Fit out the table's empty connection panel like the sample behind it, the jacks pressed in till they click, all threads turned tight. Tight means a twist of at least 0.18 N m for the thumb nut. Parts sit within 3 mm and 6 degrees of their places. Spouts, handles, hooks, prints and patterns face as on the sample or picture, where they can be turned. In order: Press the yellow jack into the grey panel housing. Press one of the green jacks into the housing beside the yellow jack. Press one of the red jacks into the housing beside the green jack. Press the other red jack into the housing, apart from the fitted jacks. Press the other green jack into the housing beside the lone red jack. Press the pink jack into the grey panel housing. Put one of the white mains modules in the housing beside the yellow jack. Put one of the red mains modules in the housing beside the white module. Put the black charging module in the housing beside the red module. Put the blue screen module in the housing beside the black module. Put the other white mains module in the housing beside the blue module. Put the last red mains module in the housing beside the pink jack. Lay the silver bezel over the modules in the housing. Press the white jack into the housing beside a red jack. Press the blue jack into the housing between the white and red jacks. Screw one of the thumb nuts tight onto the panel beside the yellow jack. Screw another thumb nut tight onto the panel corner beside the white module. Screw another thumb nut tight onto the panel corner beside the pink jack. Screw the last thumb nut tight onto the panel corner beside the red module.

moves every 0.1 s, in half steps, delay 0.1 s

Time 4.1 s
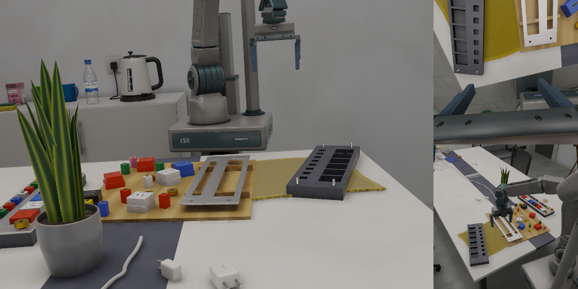C513 R537520580500600500402500521110e493434652

hold
B505500506
B516500521
B530501540
R501502498 B540502554
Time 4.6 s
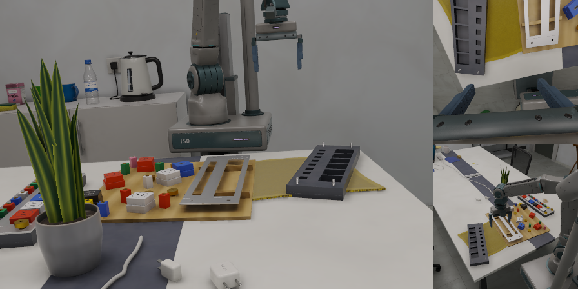C513 R539519578500600500402500517110e493434649

B541502555
B533501543
B518501523
R499498502
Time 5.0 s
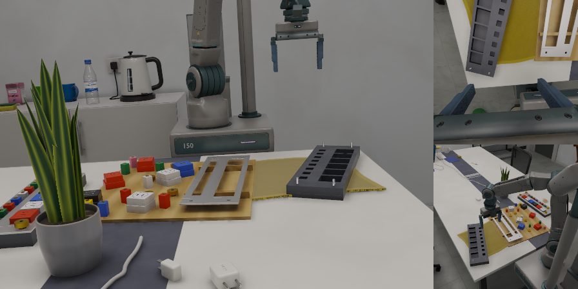C513 R551520571500600500400500504110e496434635

hold
R498498501
hold
hold
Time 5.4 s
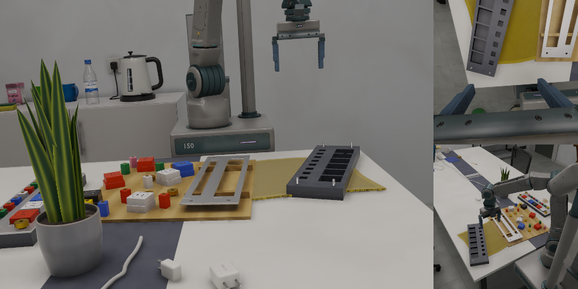C513 R551520571500600500400500503110e496434634

hold
R480504487500500500460
R457508473500500500460
R432514457500500500460
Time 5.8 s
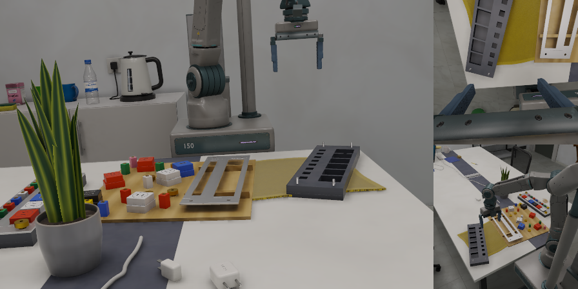C513 R549520570500600500400500503095e496434634

R419518450500500500460
R409520443500500500461
R406520440
R404520440
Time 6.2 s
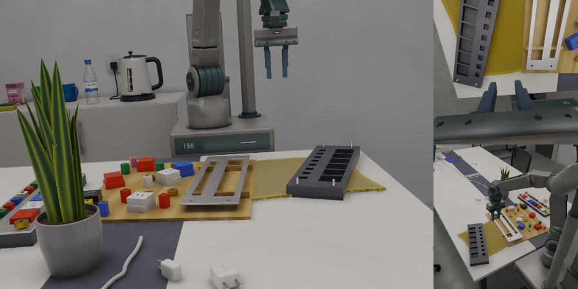C513 R532524559500600500400500503031e494434632

R406520440
R406518440
R406520440
R404520440
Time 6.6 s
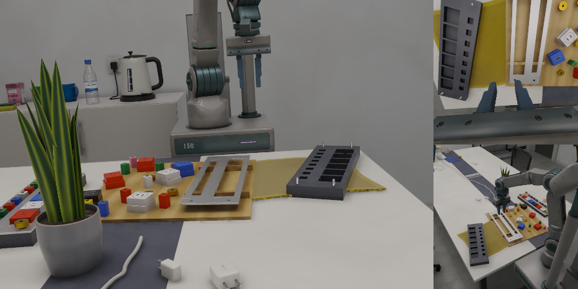C513 R513528547500600501400500503031e492436626

R404520440
R404518440
R406520440
R406520440
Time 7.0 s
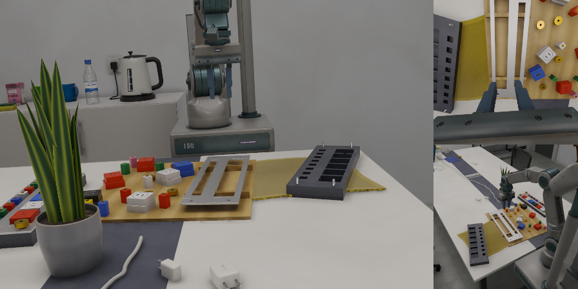C513 R493532535500600501400500503031e490438617

R406520440
R404520442
R404520442
R404520440
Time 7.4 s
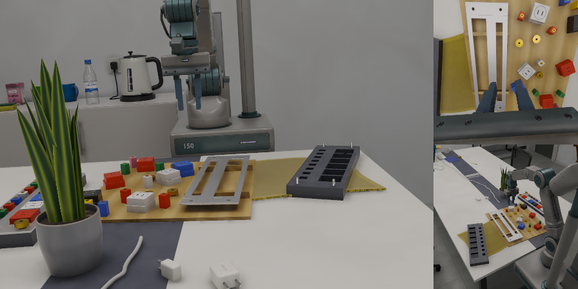C513 R474536523500600501400500503031e485444605

R406520440
R406520440
R406520442
R404520440
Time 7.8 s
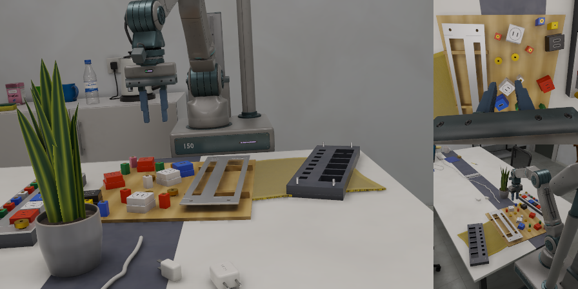C513 R455540510500600501400500503031e478452592

R406520440
R406520440
R406522442
R409520445
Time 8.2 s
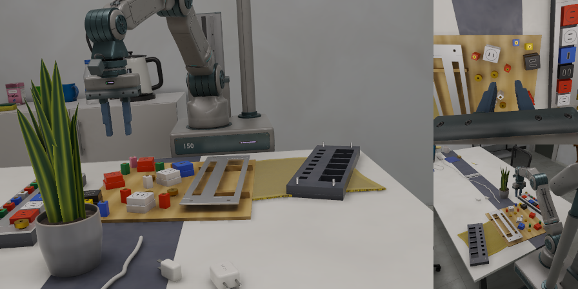C513 R436544498500600501400500503031e468465580

R417518449
R436512458
R454510470
R477504484
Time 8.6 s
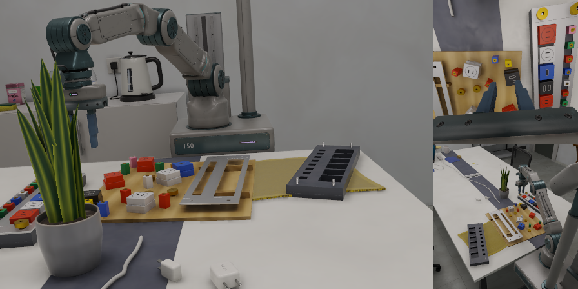C513 R420547488500600501400500503031e456484569

hold
hold
hold
R500516500
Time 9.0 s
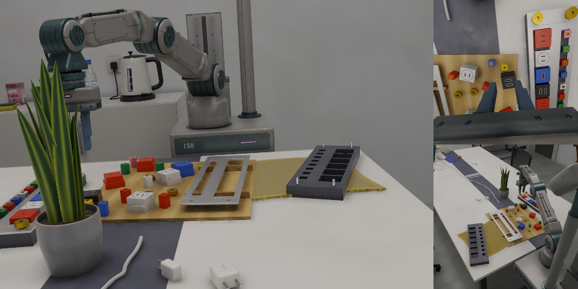C513 R418548487500600500400500503031e454489567

R502536499
R502558499500498500500
R504570499
R502574499500498500500
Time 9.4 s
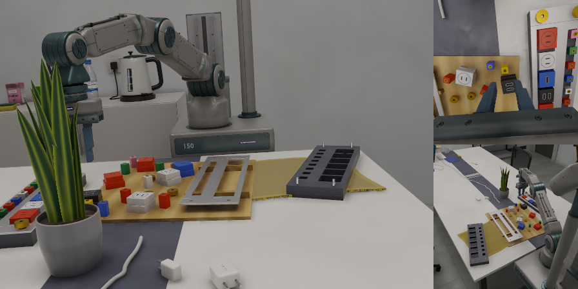C513 R419556487500600500400500502031e454490567

R504570499
R502556499498498501500
R502540501
R501520502
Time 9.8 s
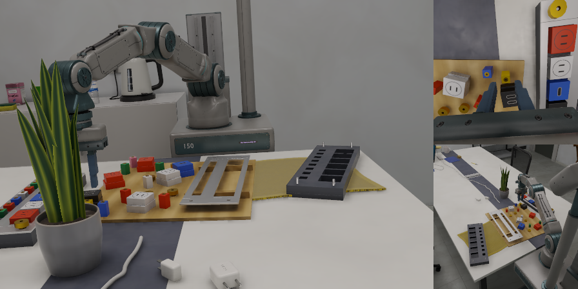C513 R419569487500600500400500501031e454493566

hold
hold
hold
hold
R499520498
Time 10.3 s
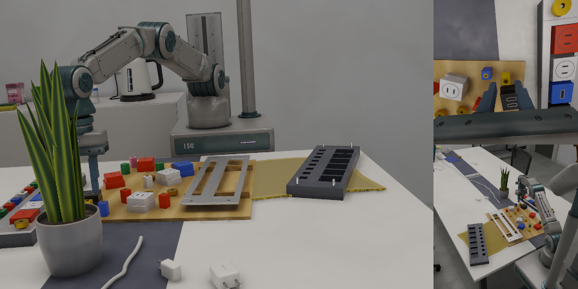C513 R419571487500600500400500501031e455493566

R500540500
R500542500
R500524500
R500510500
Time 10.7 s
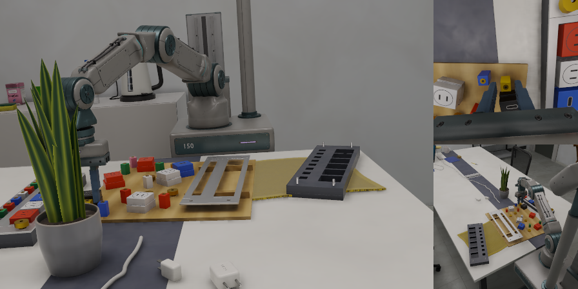C513 R419577487500600500400500501031e454495565

hold
hold
R500498500502500499469
hold
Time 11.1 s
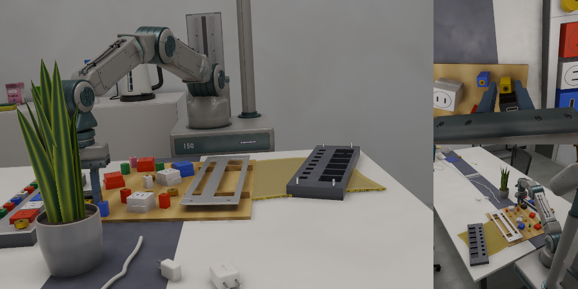C513 R419578487500600500400500501031e454496565

hold
hold
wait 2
R500464500
R502426501
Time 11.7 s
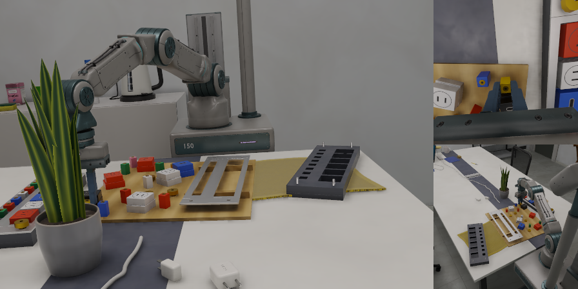C513 R419578487500600500400500501017e454497564

R508394506498502501500
R521392515500504500500
R543400525500506500500
R565418538500506500500
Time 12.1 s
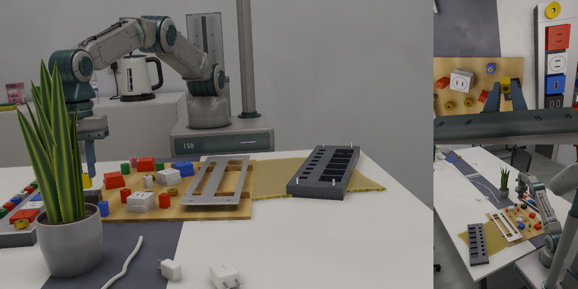C513 R421560488500600500400500503017e456487568

R585448549502508499500
R595476556502508499500
R600496559502508499500
R603498560500506500500e564432550
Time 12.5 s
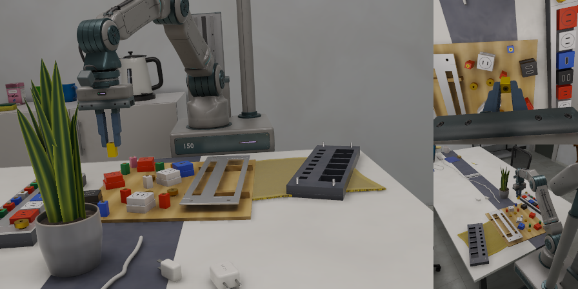C513 R437548497500600500400500508017e467468577

R602500558499506498500
R602500558501508498500
R603500560502508499500
R603500560502506499500
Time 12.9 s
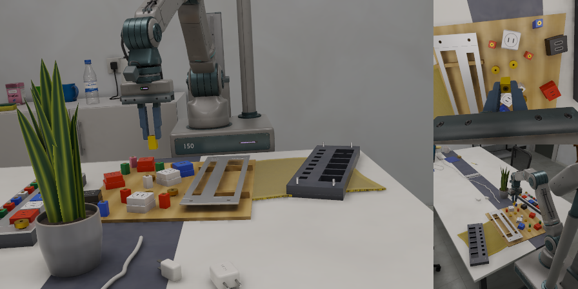C513 R457548509500600500401500513017e478455588

R603500560500506500500
R600500559500508500500
R602498558500508500500
R604498558502506499500
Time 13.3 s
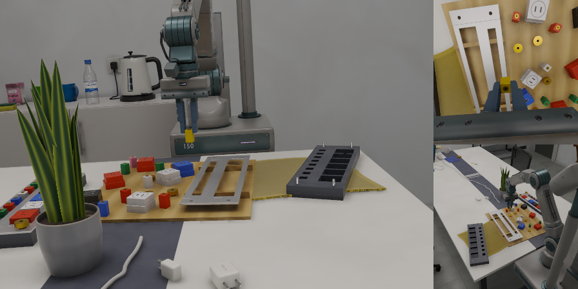C513 R478548522500600500402500518017e487447598

R602500558502506499500
R601500561502508499500
R601500561500508500500
R602498558499506498500
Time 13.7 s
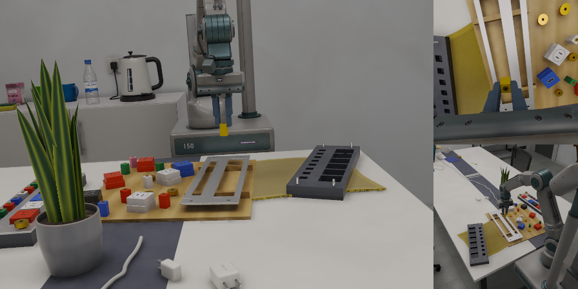C513 R499548534500600500403500523017e494443608

R604500558499506498500
R602500558502508499500
R603500560502508499500
R603500560502506499500
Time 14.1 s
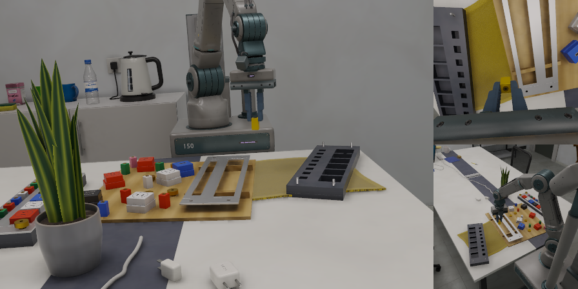C513 R520548546500600500404500528017e499440615

R601500561500506500500
R602500558500508500500
R602500558499508498500
R602500558499506498500
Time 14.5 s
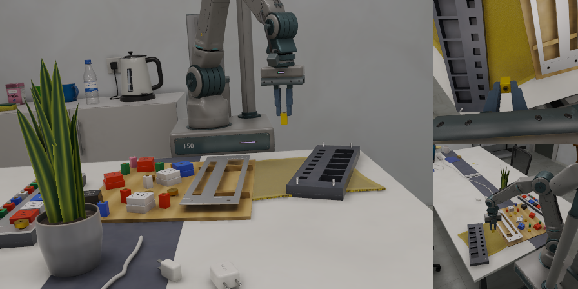C513 R541548558500600500406500533017e504439620

R595498556500506500500
R587498550502506499500
R570500540502506499500
R550500529
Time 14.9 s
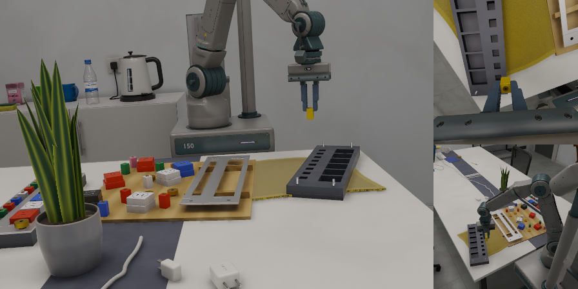C513 R560548569500600500407500537017e511440622

R525500516
hold
R500500500
hold
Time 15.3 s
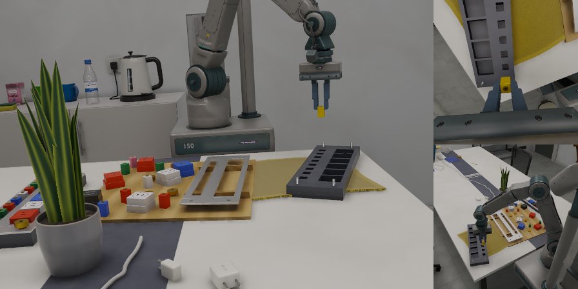C513 R567548573500600501408500539017e513441623

R500504500
R499520498
R499542498
R500564500
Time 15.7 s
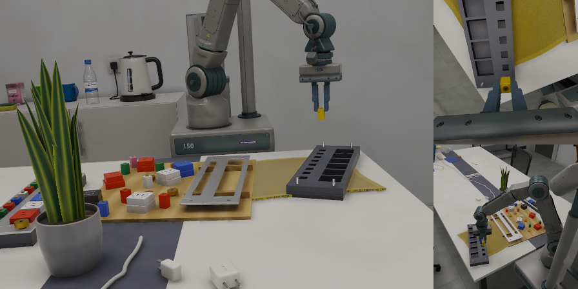C513 R567551573500600501408500539017e514441622

R500572500
R500564500
R500548500
R500524500
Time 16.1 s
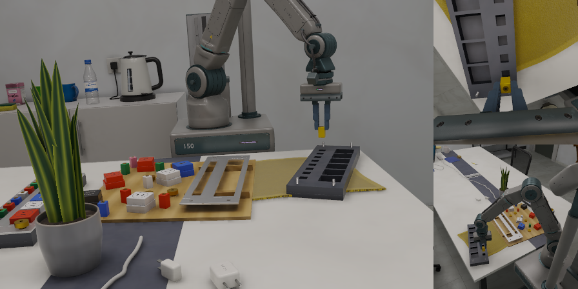C513 R567564573500600501408500538017e519445617

R500508500
hold
hold
R500510500
R500522500
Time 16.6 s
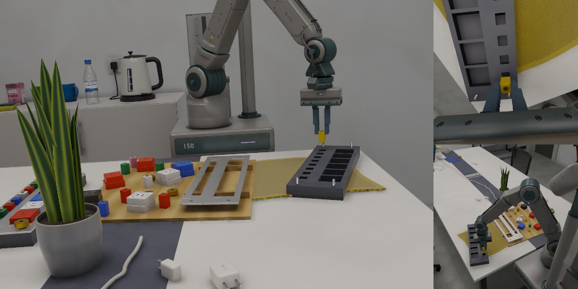C513 R567566573500600501408500538017e521446616

R500526500
R498522501
R498512501
hold
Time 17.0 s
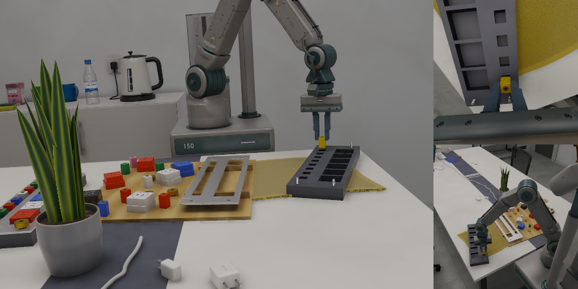C513 R567571573500600501408500538017e523448614

hold
R500500500
hold
R500504500
R501508502
R501516502
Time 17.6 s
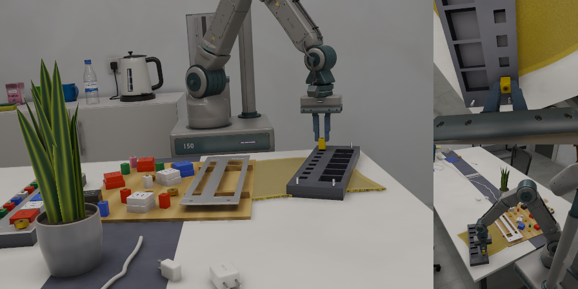C513 R567572573500600501408500538017e523448613

R500518500
R500514500
hold
hold
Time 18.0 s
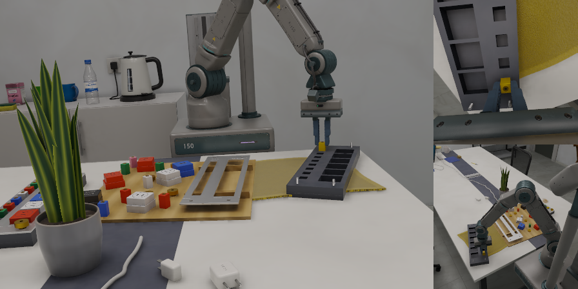C513 R567574573500600501408500538017e525450612

hold
R500512500
R500522500
R500528500
R500528500
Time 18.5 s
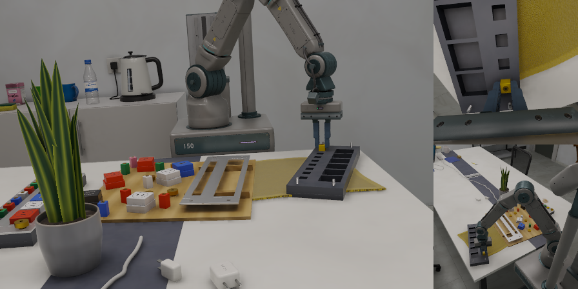C513 R567576573500600500408500538017e525450612

R500524500
R500522500
R500514500
R500506500
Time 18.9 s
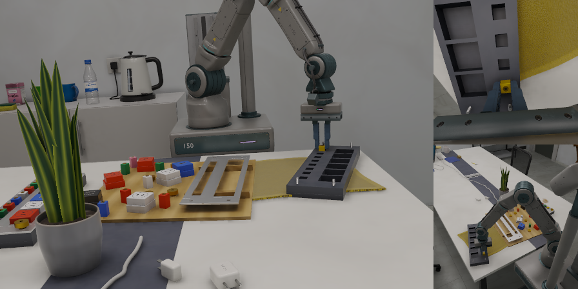C513 R567577573500600500408500538017e526451611

R500500500
R500496500
hold
hold
R500496500500500500510
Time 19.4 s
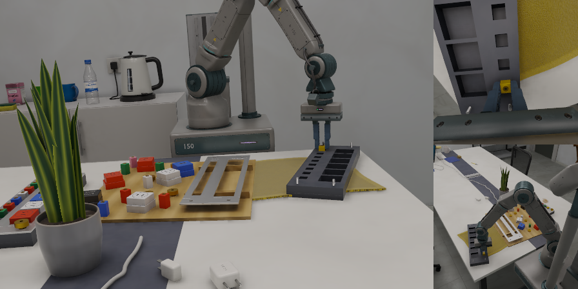C513 R567577573500600500408500538017e526451611

hold
hold
hold
hold
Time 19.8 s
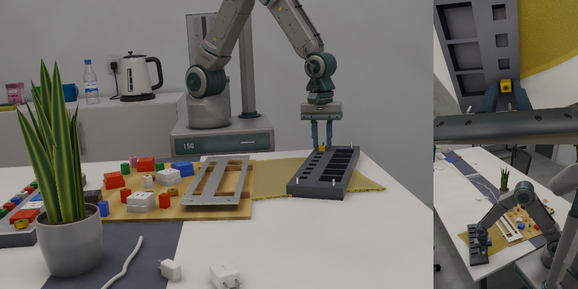C513 R567576573500600500408500538027e526450612

hold
R496476499500502500500
R487454498500504500504
R455448494499506498500
R421460492500508500500
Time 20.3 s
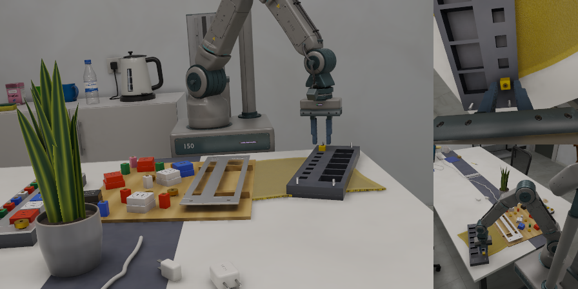C513 R566572573500600500408500540031e523448614

R397478488500508500500
R390490488500508500500
R388498486500508500500
R386500487501508502500
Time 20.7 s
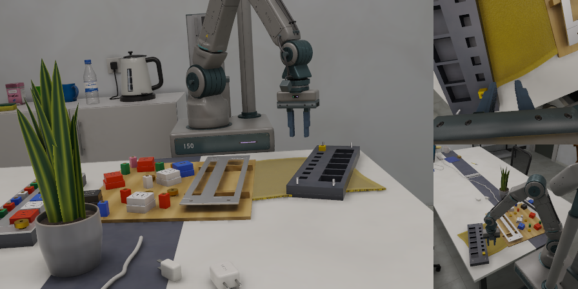C513 R548567571501600500410501545031e511442617

R385500485501508502500
R388500486500508500500
R388500486500508500500
R386500487500508500500
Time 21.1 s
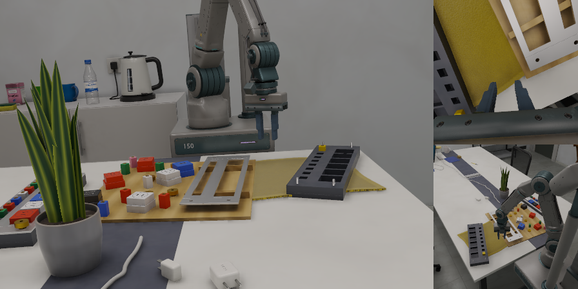C513 R525567568501600500413501550031e502439618

R386500487501508502500
R385500485501508502500
R387500484499508502500
R385500485498508501500
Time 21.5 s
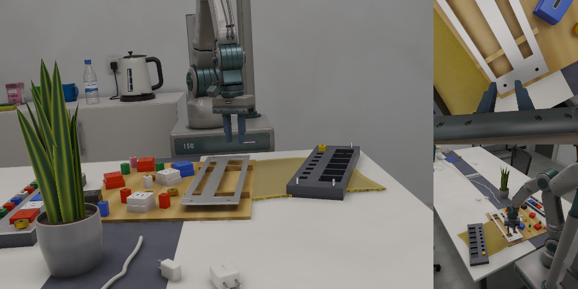C513 R501567565501600500416500554031e494438618

R386500487500508500500
R386502487500508500500
R388510486501508502500
R390516488501508502500
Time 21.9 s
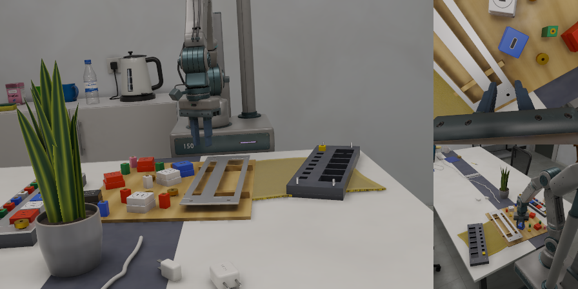C513 R478567562501600500419501559031e486439616

R396520486501508502500
R405522488500506500500
R424520490498504501500
R446518495498504501500
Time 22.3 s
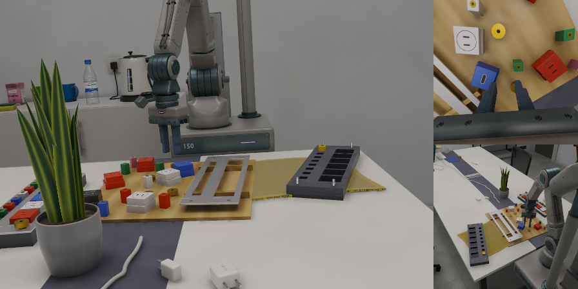C513 R457570560501600500422500563031e479442609

R474510497
hold
R500500500
hold
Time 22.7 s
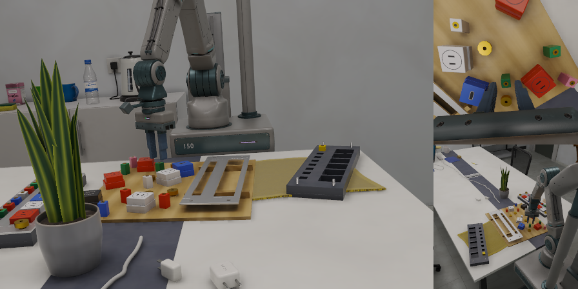C513 R450573559501600500423501564031e475444606

R500502500
R500514500
R501526502500498500500
R501528502
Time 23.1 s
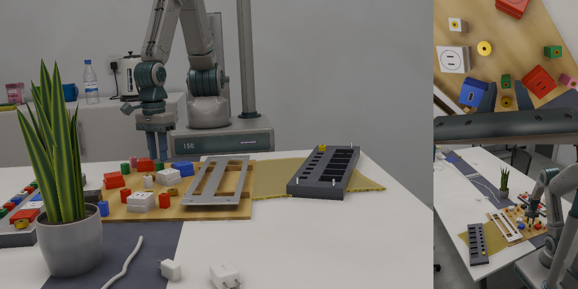C513 R450575559500600499423501564031e475444605

R500520500
R502510499
hold
hold
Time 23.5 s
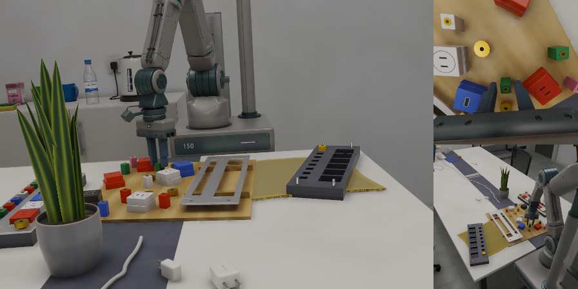C513 R450578559500600500423501564031e474446602

R500500500500500500469
hold
hold
hold
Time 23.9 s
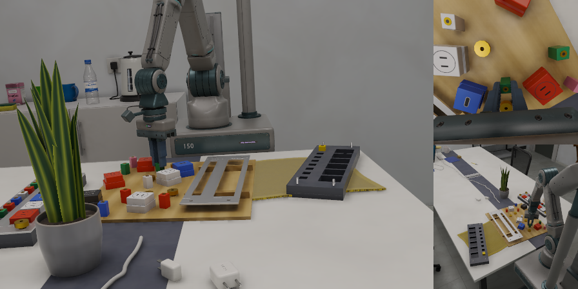C513 R450578559500600499423501564017e474446602

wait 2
R500462500
R506428500
R537422504500498500500
R570444505502494501500
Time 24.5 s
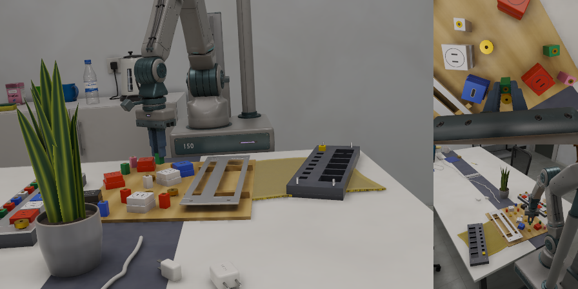C513 R451569559500600499423501564017e476443607

R597468503502492501500
R607484505500492500500
R610496506499492498500
R610500506499492498500
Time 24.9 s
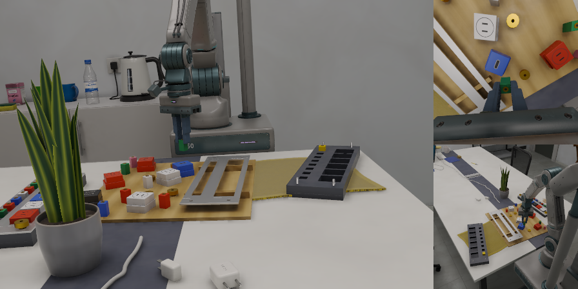C513 R471563560500600500420500560017e483439616

R611500503500492500500
R609500504500492500500
R612500505500492500500
R610500506499492498500
